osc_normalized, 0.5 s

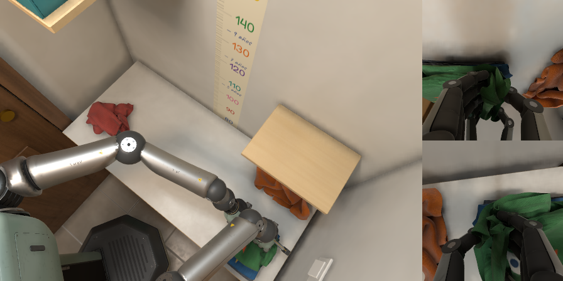R 758 -151 70, 21 -15 -97, -86 -50 -11, 18, tips 0 -19 145, 23 17 147, 0 16 147, -23 14 146. L 699 -54 74, 29 -33 -90, 86 50 10, 18, tips 0 19 145, 23 -16 146, 0 -17 146, -23 -16 147. Base. Camera 537 -85 1176, 14 33 -94, 93 -37 1

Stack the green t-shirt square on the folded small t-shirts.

[0.029, 0.015, 0.004, 0.013, -0.033, -0.004, 0.51, 0.000, 0.000, -0.003, 0.000, 0.035, -0.004, 0.000, 0.036, -0.001, 0.000, 0.055, -0.004, 0.028, 0.013, 0.001, 0.010, -0.019, 0.003, 0.49, 0.000, 0.018, 0.002, 0.000, -0.045, 0.001, 0.000, -0.044, 0.002, 0.000, -0.030, 0.000, 0.000, 0.000, 0.000]
